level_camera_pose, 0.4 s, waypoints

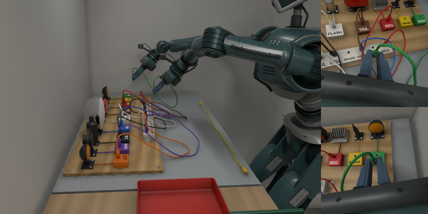R -132 363 1663, -69 71 -17, -25 -1 97, 12. L -18 365 1396, -66 71 25, 35 0 94, 11. Base. Camera 494, 0 30 95, 100 0 0
R467591666431571483475499597012 L495591599434571525535500594011 B500500500

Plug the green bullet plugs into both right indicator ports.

R457599663431571483475499597000 L487599602434571525535500594000
